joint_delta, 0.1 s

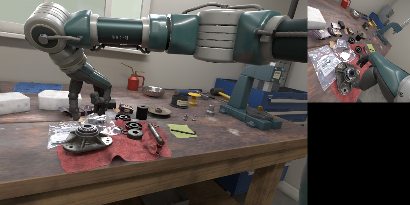R joints 90 -5 -97 65 -117 109 -52, 595 85 961, 2 -2 -100, 47 -88 3, 50, tips 15 14 124, 24 80 125, 6 80 125, -10 41 66, -21 39 59. Torso joints 687. Camera 88 181 1147, 84 -47 -26, -45 -88 15

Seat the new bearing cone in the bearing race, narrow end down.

R491480520491525536566479t500512500i500488500m500488500r500499499l500500500
